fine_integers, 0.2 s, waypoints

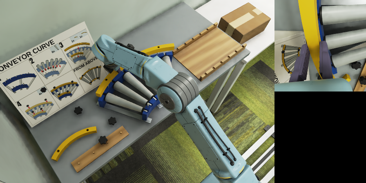R 740 9 130, 7 -25 -96, -98 -21 -2, 19. Base. Camera 194 335 993, 40 -32 -86, -62 -78 0
73966,920,12981,23111,-18687,3250,1927,0,0,0

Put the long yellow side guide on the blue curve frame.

73966,927,12479,23070,-18652,3307,0,-1,-9,1
